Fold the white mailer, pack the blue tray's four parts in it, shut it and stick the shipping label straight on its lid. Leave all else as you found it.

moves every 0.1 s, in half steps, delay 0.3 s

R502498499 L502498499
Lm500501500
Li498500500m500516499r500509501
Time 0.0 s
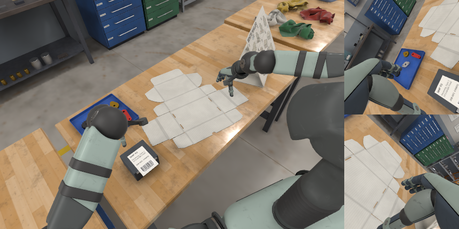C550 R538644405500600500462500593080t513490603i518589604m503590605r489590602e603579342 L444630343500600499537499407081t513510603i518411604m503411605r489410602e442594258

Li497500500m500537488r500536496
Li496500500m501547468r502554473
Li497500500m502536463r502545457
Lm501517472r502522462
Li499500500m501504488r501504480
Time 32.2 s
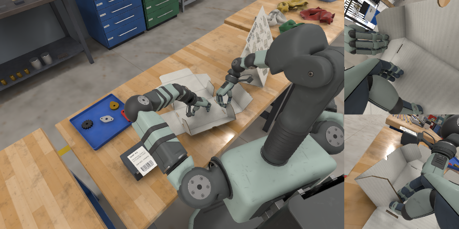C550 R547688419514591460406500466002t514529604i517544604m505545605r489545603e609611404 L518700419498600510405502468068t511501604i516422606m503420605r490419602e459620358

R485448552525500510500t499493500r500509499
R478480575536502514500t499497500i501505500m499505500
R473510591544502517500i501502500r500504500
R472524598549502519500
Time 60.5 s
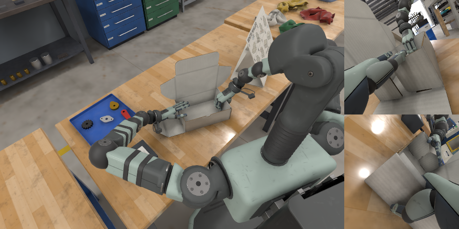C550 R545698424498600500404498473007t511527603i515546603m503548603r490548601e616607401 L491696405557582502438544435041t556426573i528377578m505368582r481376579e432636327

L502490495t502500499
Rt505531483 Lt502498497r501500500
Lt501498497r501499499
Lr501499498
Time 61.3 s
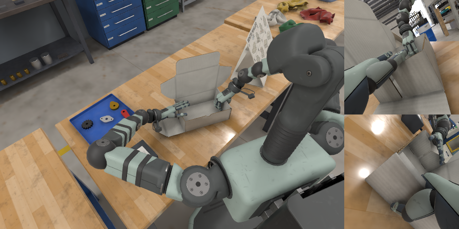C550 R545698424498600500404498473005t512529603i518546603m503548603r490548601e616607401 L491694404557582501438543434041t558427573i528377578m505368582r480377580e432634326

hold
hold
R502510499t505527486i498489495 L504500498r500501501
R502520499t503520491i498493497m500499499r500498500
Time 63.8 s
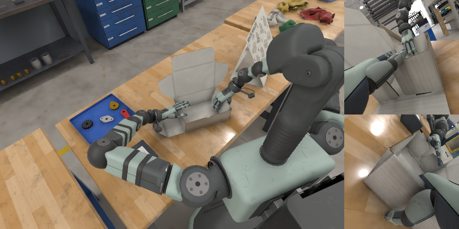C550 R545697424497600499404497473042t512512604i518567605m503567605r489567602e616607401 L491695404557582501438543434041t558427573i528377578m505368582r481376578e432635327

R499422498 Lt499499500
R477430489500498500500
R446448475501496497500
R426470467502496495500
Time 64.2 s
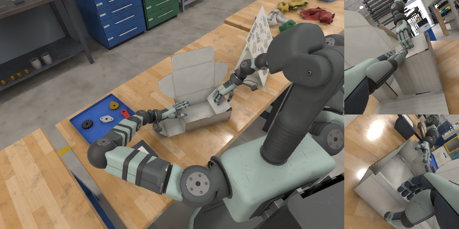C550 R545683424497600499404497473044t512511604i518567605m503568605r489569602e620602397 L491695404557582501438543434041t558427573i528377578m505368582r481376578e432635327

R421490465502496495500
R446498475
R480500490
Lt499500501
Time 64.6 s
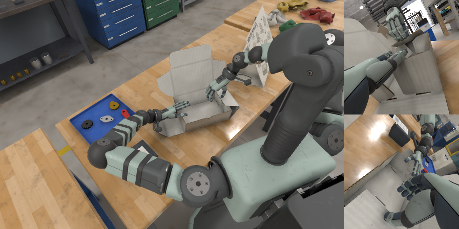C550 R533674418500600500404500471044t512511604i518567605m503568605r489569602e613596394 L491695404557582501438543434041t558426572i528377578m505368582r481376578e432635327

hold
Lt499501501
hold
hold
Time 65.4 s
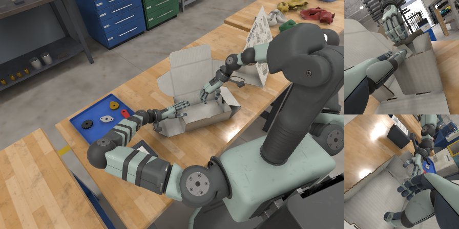C550 R528674416500600500405500470044t512511604i518567605m503568605r489569602e608595395 L491695404557582501438543434041t557426572i528377578m505368582r481376578e432635327

Lr499500500
R508498503495506503500t500502500i500498500m500498500r500498500
R527492518479526508500t501506500i500497500
R547486533465544510500t500501500i500499500m500499500r500500501 Lr500501501
R556484537461550512500r500499500 Lt499500502
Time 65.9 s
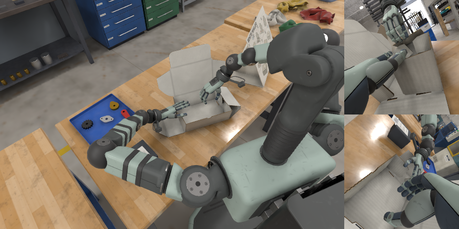C550 R528674416500600500404500470044t512511604i518567605m503568605r489569602e608595395 L491695404557582501438543434041t557426572i528377578m505368582r480376578e432635327

R556486537460552513500t500499500m500499500r500499500 Lr500501502
R553486537460552513500 Lr500501502
R550486536460550513500e571548495 Lt500501501r501502503
R549488536461550512500 Lt500501501
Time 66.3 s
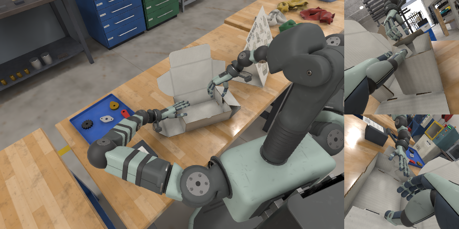C550 R538671423488596476401488504041t513513604i518566605m503566605r489567602e621601396 L491695404557582501438543434041t558426573i528377578m505368582r480376578e432635327

R550490540461552512500 Lt501502501
R548492544460552513500 Lt500501501
R544494545460552513500 Lr499500500
R540496550461552512500 Lt499501501r499500499
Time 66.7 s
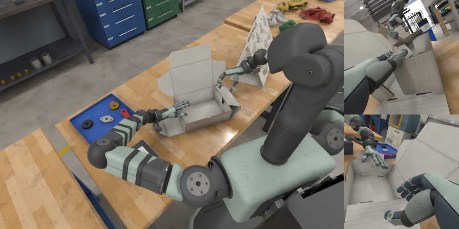C550 R548668431465583457412487546040t513513604i518566605m503565605r489567602e637611395 L491694404557582501438543434041t558426573i528377578m505368582r481377580e432635327

R537498553461550512500 Lr499500499
R536502556460550513500 Lr500500499
R530502557460552513500
R518502556461552512500 Lr500500501
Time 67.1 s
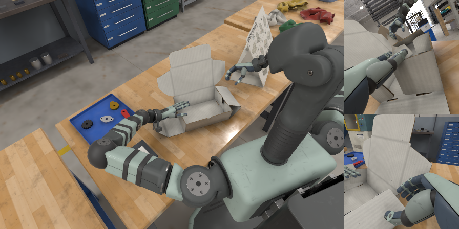C550 R557666442439564453439500579040t513513604i518566605m503565605r489567602e647619391 L491694404557582501438543434041t557426573i528377578m505368582r481377580e432635327

R499500549468546511500 Lr500501503
R477500535478532509500
R465500519487518504500
R477498507 Lr500502502
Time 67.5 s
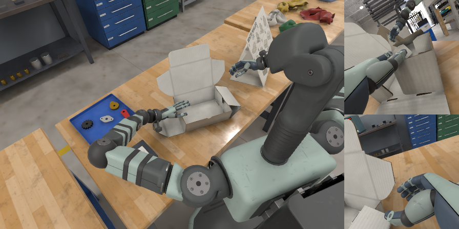C550 R561666455418544464472522593040t513513604i518566605m503565605r489567602e649623391 L491694404557582501438543434041t557426572i528377578m505368582r481376578e432635327

hold
R501498497500500500500 Lr500500499
Lr499498497
R499500498 Lr499496495
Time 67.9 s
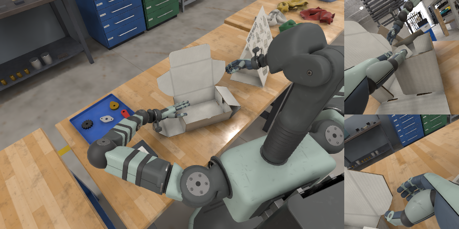C550 R556666459412539471482530594040t513513604i518566605m503565605r489567602e646623394 L491694404557582501438544435041t557426572i528377578m505368582r481379582e432634327

R495502498t500502500i500498500m500498500r500498500 Lr499496494
R480506494t500505500i500495500m500495500r500495500 Lr499496495
R463512491503500501500m500495500
R458516487t500504500i500495500m500495500r500495500 Lr499498497
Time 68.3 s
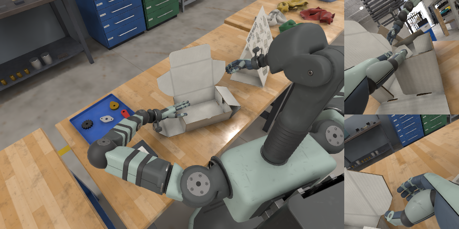C550 R556666459412538471482530594040t513513604i518566605m503565605r489567602e646623394 L491694404557582501438544435041t557426572i528377578m505368582r481378581e432634327

R462514485t500504500i500495500m500495500r500495500 Lt500500502
R465514488i500495500m500495500r500495500
R470512488t500504500i500495500m500495500r500495500
R475510490t500504500i500495500m500495500r500495500 Lr499500500
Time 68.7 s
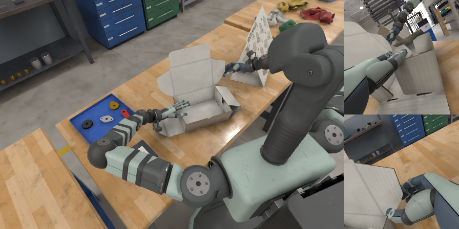C550 R548669458412538471482529594030t513518604i517560605m503560605r489561602e643624396 L491694404557582501438543434041t557426572i528377578m505368582r481375577e432634327

R483506493t500504500i500495500m500495500r500495500
R488504494t500504500i500495500m500495500r500495500
Rt500504500i500495500m500495500r500495500 L501506497500500500500r500501501
R499500498t500504500i500495500m500495500r500495500 L502508499504500503500
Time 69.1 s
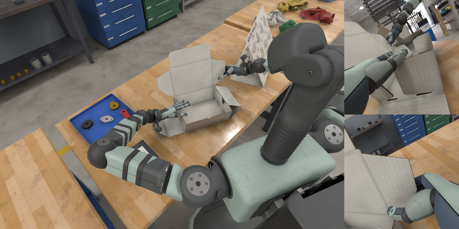C550 R542671455412538471482529594019t513522604i517554605m503553605r489555602e639624399 L491694404557582501438543434041t558426573i528377578m505368582r480375577e432634327

Rt500504500i500495500m500494500r500495500 L500508500508500503500r500502502
Rt500504500i500494500m500500499r500495500 L499510503511500504500
Rt500505500i500494500r500495500 L499512503509500505500
R501498493504500500500t500505500r500496500 L500512500506500504500t500503503r500499500
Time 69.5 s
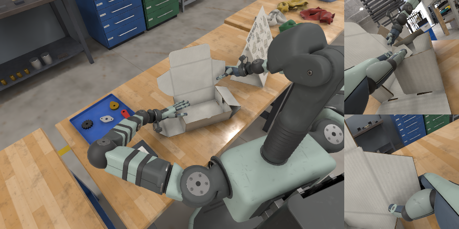C550 R541672455412538471482529594009t513526604i517548606m503548606r489549602e638624399 L491695405556583503438544435040t557425572i528377578m505368582r480375578e432635327

R503498488508500503500t500505500i500499499m500501500r500497500 L500510500
R504498480511500504500t500501499i500498499r500499500 L500510500503500501500t501504504
R506498475513500505500t501511496i499491497m500497499r501498499 L500512500505500502500t502505505
R506498475515500504500t502520491i498484494m500494498r501496498 L498512501506500504500t503506505
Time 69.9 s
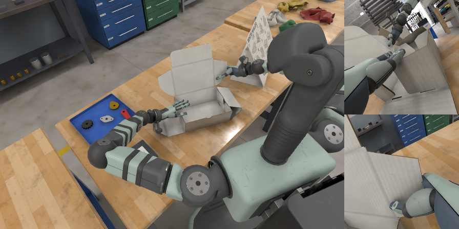C550 R541672455412539472482527595003t513531605i518544606m503548605r489544602e639624399 L491695406555583508437547438037t555423571i528377578m505368582r480376578e432635327

R506498475518500505500t503526487i498481491m501493497r501495498 L499512503t502505504
R506500475518500505500t502524488i497481491e520522490 L499512503505500502500t502505504
R504500476515500504500t502526487i495481490m500496498 L499510503t503506504
R503500479511498504500i496480490 L498510501504500503500
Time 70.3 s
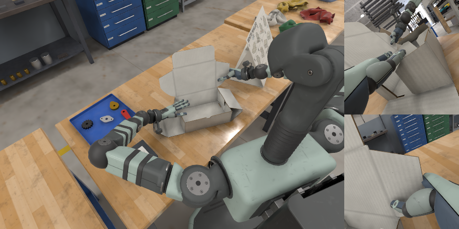C550 R543672450411539476481516597000t514533604i520543606m503545604r490543602e643626396 L490696407554584511437548439039t555424572i528377578m505368582r481376578e432636327

R504502485508498503500 L498512501t503507504
R502504490 Lt504508504
Lt505508505
hold
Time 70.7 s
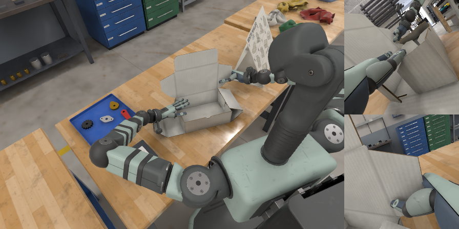C550 R544671446409537480481504598000t514534604i519543606m503544603r490543602e648629394 L490696409553584513437549441039t556424572i528377578m505368582r481376578e433636328

hold
L501510493506502504500
L500510496511502504500t504508505
R499504494502500499500 L500508496515500504500
R500504491507500501500 L500508496518500505500
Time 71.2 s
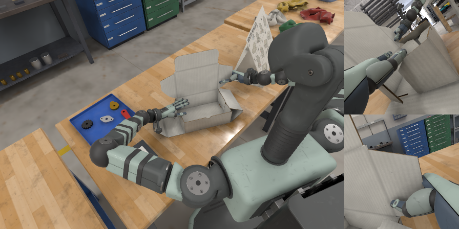C550 R544671446409537481481503598000t514534604i519543606m503544603r490543602e649630393 L490696409553584513437549440040t557426572i528377578m505368582r481376578e433636328

R502504486510500502500 L501510493513500505500
R503504483510500502500t501525488i497479490r501495498 Lt505509506
R503504483510500502500 L501512493504500503500
R502504486510500502500 L501512493
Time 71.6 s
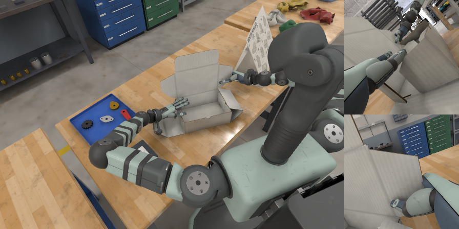C550 R544671445409537482481500598000t514534604i519544606m503544603r490542602e649630393 L490695410552583521436554445040t556425572i528377578m505368582r481376578e432636327

R501506488509500500500 Lt505509506
R502506490506500499500
R501506493 Lt505510505
Lt504509505
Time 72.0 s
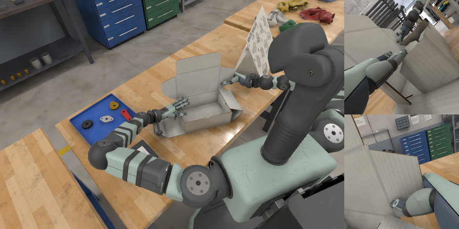C550 R545670442408536486481491598000t514534604i518543606m503543603r490542602e651632391 L490695409551583523435554446040t557426573i528377578m505368582r481376578e432636327

hold
hold
L502514486498502501500
L504514480494502501500
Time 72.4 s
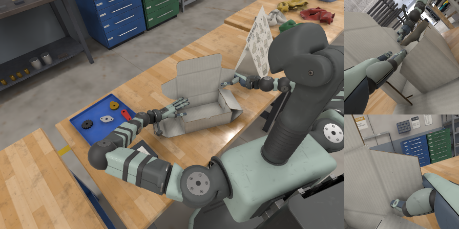C550 R545670441408536487481488597000t514534604i517543606m503543603r490542602e652633391 L490695409551583523435554446040t556425573i528377578m505368582r481376578e432636326

L503516479491500500500t506509505
L504518480486500498500
L503518483483500497500
L505520487486502498500t505508505
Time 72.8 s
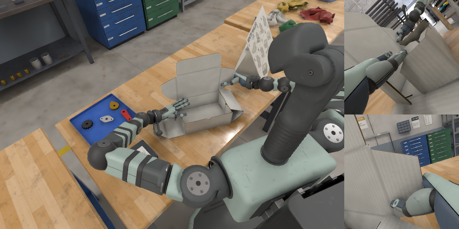C550 R545670441408536487481488597000t514533604i517543606m503543603r490541602e652633391 L490695408552583520435553445041t557427573i528377578m505368582r481376578e432636326

L508518489488502499500
Rt500525487m501497499r500497499 L513518489491500500500
L514520491494500501500
L513520494494502501500t504508504
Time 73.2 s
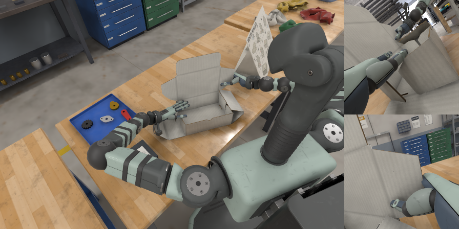C550 R545670441408536487481488597000t514533604i517543606m503543603r490541602e652633391 L491696405554583510437548439042t559427573i528377578m505368582r481376578e432635326

L508522494494502501500r499502503
L505522493t503508504
L505524491496500500500t502507505r498503504
L503524492r498504505
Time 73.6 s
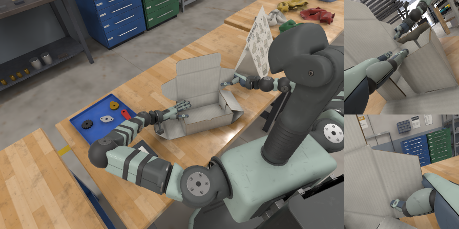C550 R545670441408537487481488597000t514533604i517543606m504543603r490541602e652633391 L493696405555583506437546437042t559428573i528377578m505368582r482374576e433635328

Lr497504505
Lr497504505
Lt503507505
Lr497504505
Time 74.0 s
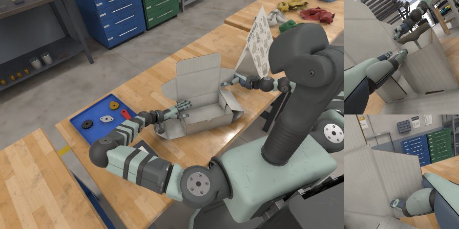C550 R545670441408537487481488597000t514533604i517543606m504543603r490541602e652633391 L493696405556583506438546437042t558427573i528377578m505368582r482374576e433635328

Lr496504505
hold
Lt502506505r496505505
hold
hold
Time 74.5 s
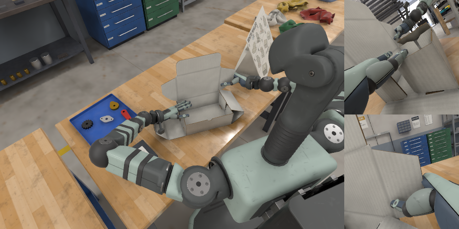C550 R545670441408537487481488597000t514533604i517543606m504543603r490541602e652633391 L493696405556583506438546437042t559427573i528377578m505368582r481375577e433635328

Lt502506504
hold
Rt499525488r501496498 Lr498502503
Lt504506504
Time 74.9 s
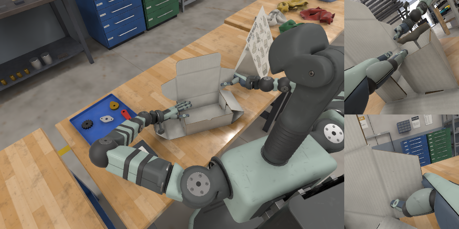C550 R545670441408537487481488597000t514534604i517543606m504543603r490541602e651633391 L493696405556583506438546437042t558427573i528377578m505368582r480377580e433635328

Lt503506504r498502503
Lt503506504
Lt503506503
Lr498504505
Lt503505503
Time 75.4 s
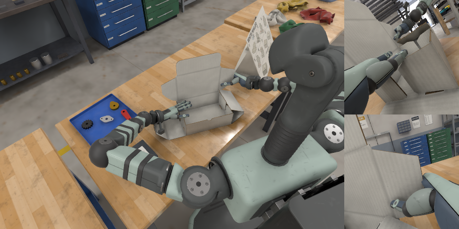C550 R545670441408537487481488597000t514533604i517543606m504543603r490541602e651633391 L493696405555583506438547437042t558427573i528377578m505368582r480375577e433635328

Lt504506504r498505506
hold
Lt502504504
hold
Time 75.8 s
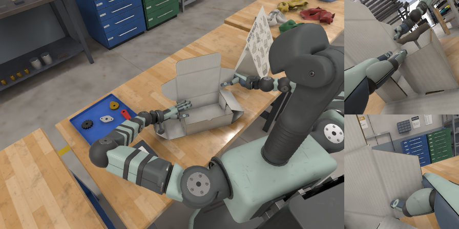C550 R545670441408536487481488597000t514533604i517543606m504543603r490541602e651633391 L493696405555583506438547437041t557427573i528377578m505368582r481375578e433635328

Lt501504503
Lt502504503
Rt499522490i498483492r500497499
R501504502t499510496i500493497m500499499r500499499
Rt500499500i499500500m500501500r500501500 Lt502504502r498503503
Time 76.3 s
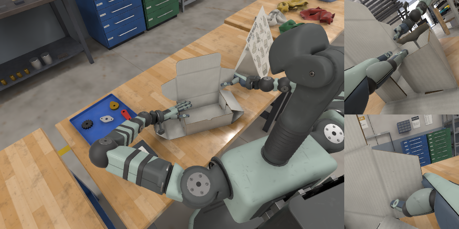C550 R545670441408537487481488597000t514533604i517543606m504543603r490540602e652633391 L493696405555583507437547437041t557426573i528377578m505368582r481376579e433635328

R501502502i499500500
Ri499500500m500501500r500501500
R504498500t499499500i499500500m500501500r500501500
R510496502t499498500i499502500m500502500r500502500
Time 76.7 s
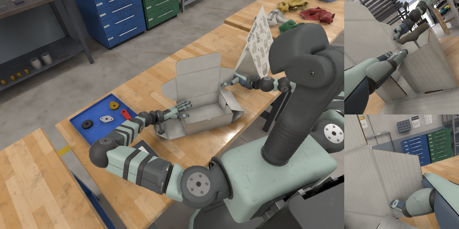C550 R545671441408537487481488597000t514532604i518545606m504544604r490542602e652633391 L493696405555583507437547437041t558426573i528377578m505368582r481376579e433635328

R529488504t499494500i499507499m500506501r500507500
R550482507t499491500i500514498m500511501r500512500 Lt503506504
R562476508t499489500i501515498m500513501r500514500 Lr497502503
R563476507500498500500t500489500i501513499m500514501
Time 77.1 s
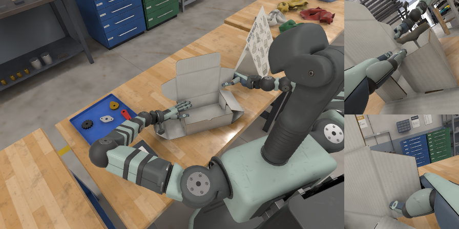C550 R547670441408537487481489598003t514530605i517546607m504546604r490543602e652633390 L493697405555583506438546437040t557425572i528377578m505368582r481376579e433635328

R560486500513490498500t500489500i501510500m500513501r500512500 Lt503506504
R555496489530480497500t500491500i500507500m500510500r500511500
R541506478542472495500m500505500r500509500 Lr498505506
R525516470553464494500 Lt502505504
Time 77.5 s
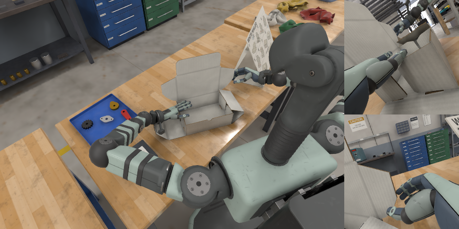C550 R561665443408537486480487597030t513518605i517562605m504561605r490558602e661635381 L494696405555583506437547437041t558426572i528377578m505368582r481374577e433635328

R515522466557460495500
R508522465559460494500 Lr497503504
R498520463559462494500
R491520462559462494500 Lt501505504
